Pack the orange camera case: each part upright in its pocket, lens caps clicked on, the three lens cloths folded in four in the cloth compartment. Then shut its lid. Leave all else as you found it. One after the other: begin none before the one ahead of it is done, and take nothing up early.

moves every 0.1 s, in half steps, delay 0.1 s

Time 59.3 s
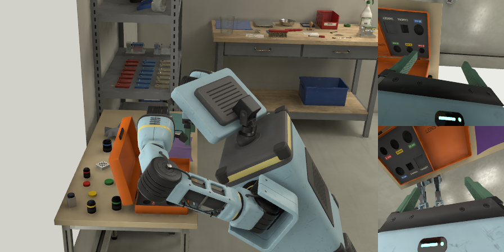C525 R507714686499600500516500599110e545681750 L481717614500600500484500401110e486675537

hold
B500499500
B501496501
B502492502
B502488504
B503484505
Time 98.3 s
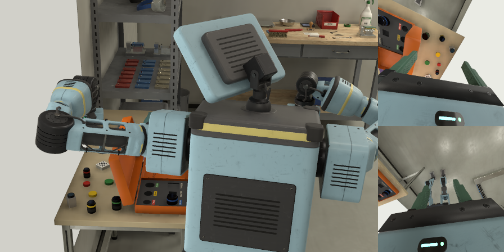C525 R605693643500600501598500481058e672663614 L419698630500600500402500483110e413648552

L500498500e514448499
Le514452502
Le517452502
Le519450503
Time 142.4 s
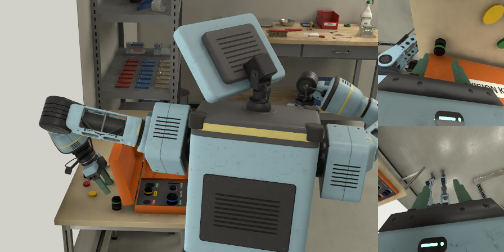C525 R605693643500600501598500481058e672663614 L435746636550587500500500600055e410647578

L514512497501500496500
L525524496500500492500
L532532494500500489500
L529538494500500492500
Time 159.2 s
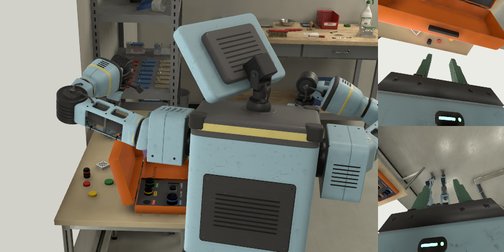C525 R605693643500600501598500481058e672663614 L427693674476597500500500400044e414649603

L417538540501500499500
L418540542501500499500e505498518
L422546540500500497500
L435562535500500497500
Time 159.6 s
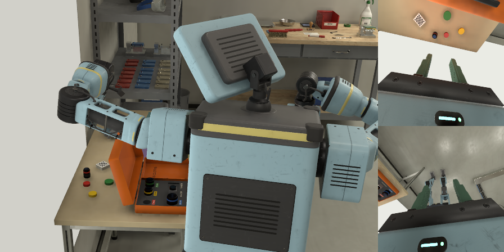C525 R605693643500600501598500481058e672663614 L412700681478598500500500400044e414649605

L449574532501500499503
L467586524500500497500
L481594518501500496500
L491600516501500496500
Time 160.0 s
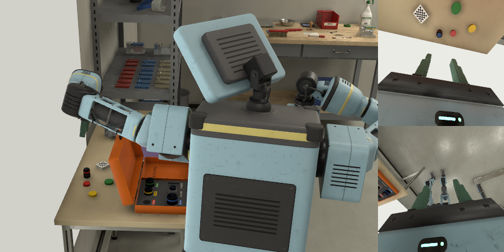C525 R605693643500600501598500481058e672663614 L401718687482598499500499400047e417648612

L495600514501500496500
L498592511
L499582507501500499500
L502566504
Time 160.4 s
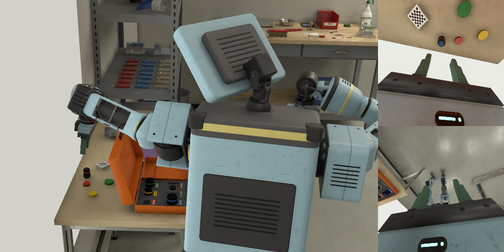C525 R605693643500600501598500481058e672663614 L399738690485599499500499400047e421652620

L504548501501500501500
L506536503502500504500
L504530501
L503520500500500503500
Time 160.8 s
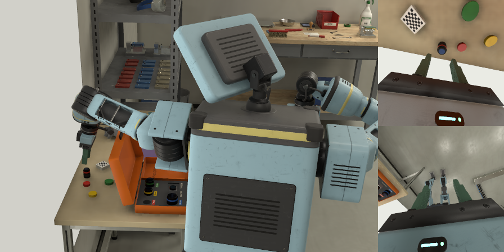C525 R605693643500600501598500481058e672663614 L400748690484599500500500400047e423656624

L500512500e507498507
L500506500e506496505
hold
hold
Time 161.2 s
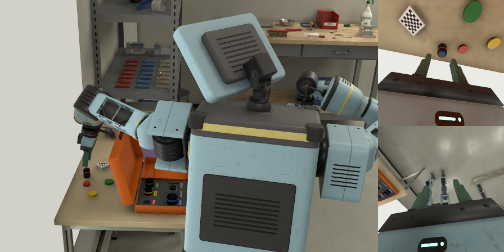C525 R605693643500600501598500481058e672663614 L400750690483598500500500400047e425656626

hold
L500504500
L499512499500500500497
L499522499
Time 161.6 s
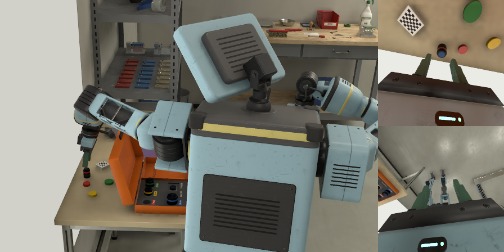C525 R605693643500600501598500481058e672663614 L400751690483598500500500400047e425656626

L499528499
L499532499
L499530501e515508519
L499526501e515506516
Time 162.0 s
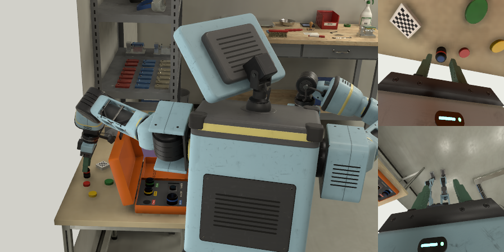C525 R605693643500600501598500481058e672663614 L400757689483598500500500400044e426659628

L500520500
L500512500
L500508500
hold
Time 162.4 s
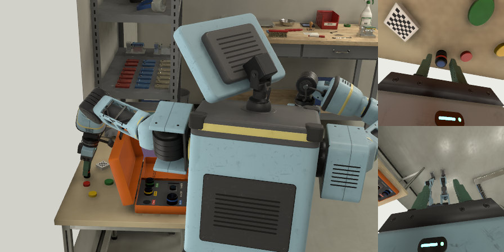C525 R605693643500600501598500481058e672663614 L400761689483598500500500400044e428660631

hold
hold
L500500500500500500495
hold
L500500500500500500495
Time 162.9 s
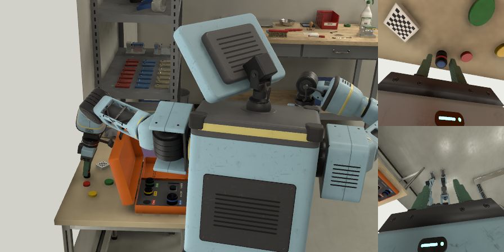C525 R605693643500600501598500481058e672663614 L400761690483598500500500400039e428661631

hold
L500500500500500500495
hold
L500500500500500500495
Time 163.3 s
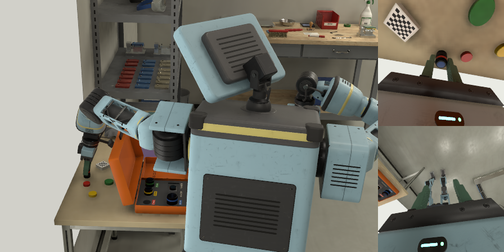C525 R605693643500600501598500481058e672663614 L400761690483598500500500400029e428661631

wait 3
L500500500500500500495
hold
hold
L500492500
L500482500
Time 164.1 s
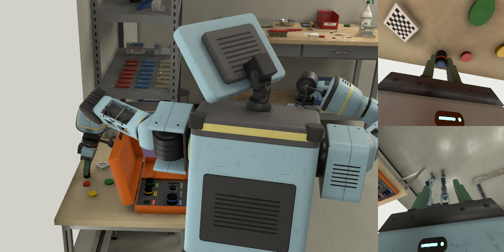C525 R605693643500600501598500481058e672663614 L400761690483598500500500400027e428661631

L499462499
L499444499
L497422497500500497500
L497410494
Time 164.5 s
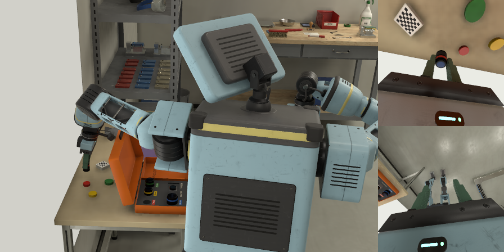C525 R605693643500600501598500481058e672663614 L400754690483598500500500400027e426656628

L497402492500500497500
L498400490
L500398489499500501500
L502398486499500504500
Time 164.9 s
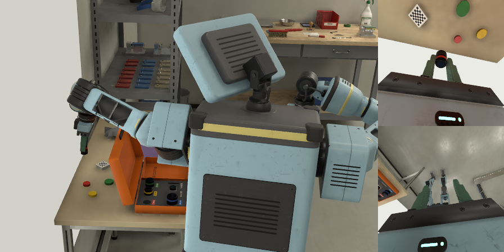C525 R605693643500600501598500481058e672663614 L399733688485599501500501400027e421647619

L504398484497500506500
L506400481497498506500
L519404477499498507500
L536414470500496506500
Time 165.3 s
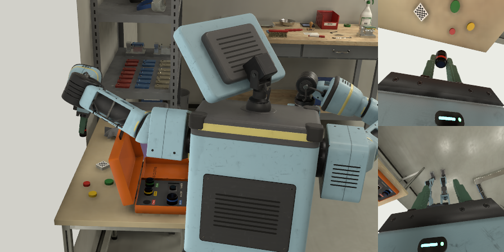C525 R605693643500600501598500481058e672663614 L401709685481598500500500400027e419640611

L555430464499494504500
L572446460497494506500
L580460460497494506500
L585466458499492504500
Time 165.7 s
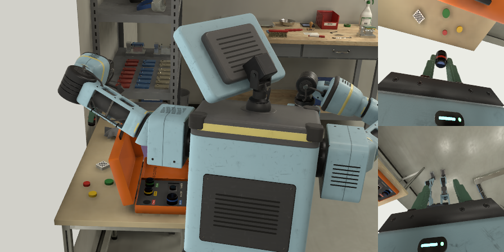C525 R605693643500600501598500481058e672663614 L414695678477597499503500400027e419632602

L589472457500492503500
L590478458499494501500
L595488462499492501500
L596498466499492501500
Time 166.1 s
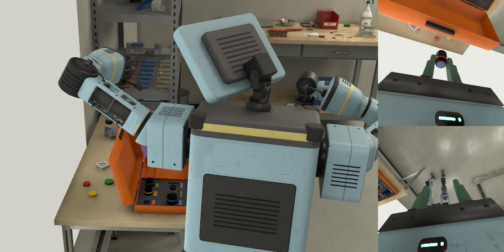C525 R605693643500600501598500481058e672663614 L433689669474597498509500400027e421624598

L599506469500492500500
L598512470499492499500
L596522469500492497500
L592534471500492497500
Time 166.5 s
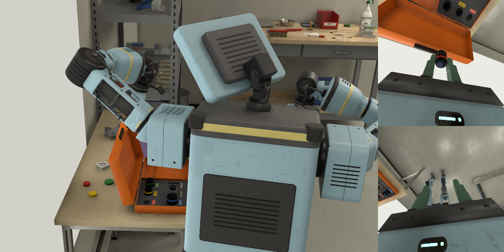C525 R605693643500600501598500481058e672663614 L451690663473596497514500401027e427618601

L574554470500492497500
L554576471500492497500
L530592473500494494500
L513598477501494493500
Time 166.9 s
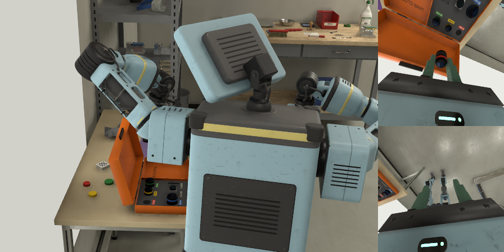C525 R605693643500600501598500481058e672663614 L468704656475597495521500402027e432615609

L505598477503494494500
L503596476501494496500
L502588472501496496500
L500582467501498496500e495534526
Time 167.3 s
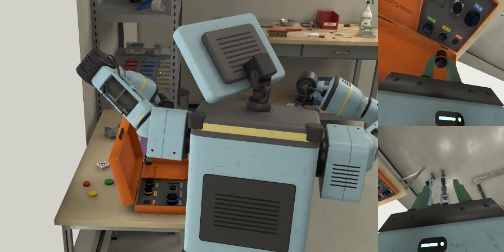C525 R605693643500600501598500481058e672663614 L469724651479598494525500403027e432622617

L499572466501498496500e497528521
L496564463501500496500e492530514
L494556462501500496500e483536506
L494554462501500496500e483540504
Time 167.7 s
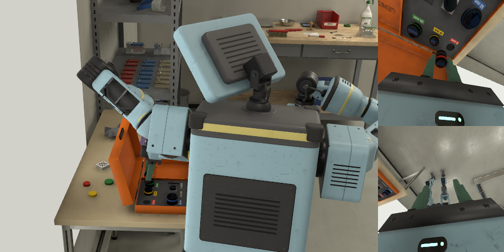C525 R605693643500600501598500481058e672663614 L468739643482598495526500403027e430629621

L494546471
L496538478501500499500
L495532485
L498526490
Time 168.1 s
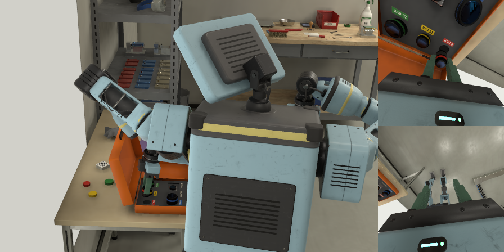C525 R605693643500600501598500481058e672663614 L468749637484599496526500403027e427637623

L498516496
L499510499
hold
L500502500
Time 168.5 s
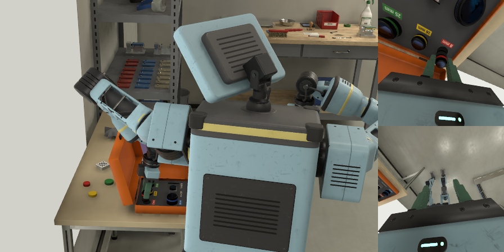C525 R605693643500600501598500481058e672663614 L467753636484599496526500403027e427640624

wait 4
L501502499
L503506500
L506508500
L504508501
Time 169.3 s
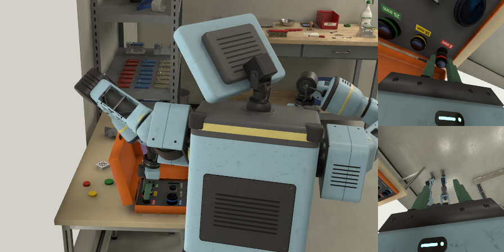C525 R605693643500600501598500481058e672663614 L467753636484599496526500403027e427641624

L503508500
L501508499
L500506500
L500506500501500499500
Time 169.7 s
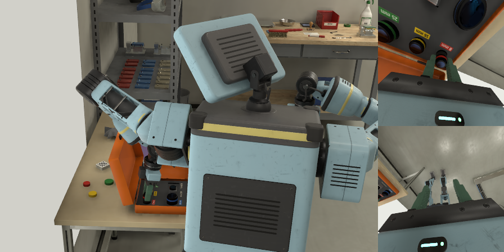C525 R605693643500600501598500481058e672663614 L468755636484599496526500403027e428643626

L500504500
L500504500
hold
hold
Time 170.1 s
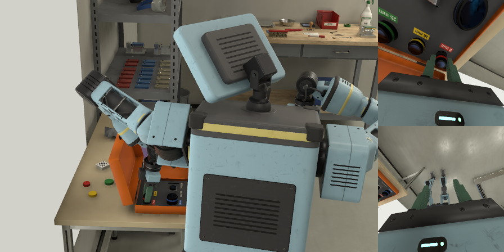C525 R605693643500600501598500481058e672663614 L468756636484599496526500403027e427643626

hold
L500502500
hold
L500506500
L500508500
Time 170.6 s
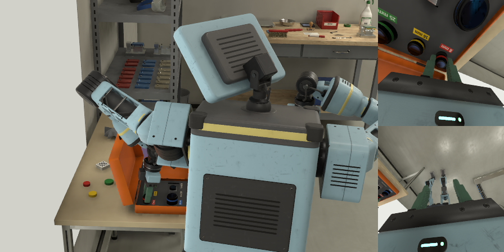C525 R605693643500600501598500481058e672663614 L468757636484599496526500403027e428644626

L500510500
L500508500
L500506500
L500504500
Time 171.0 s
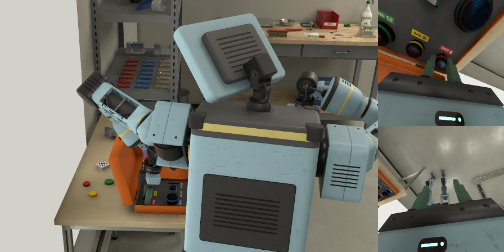C525 R605693643500600501598500481058e672663614 L468759636484599496526500403027e428645627

hold
hold
hold
L500500500500500500510
L500500500500500500509
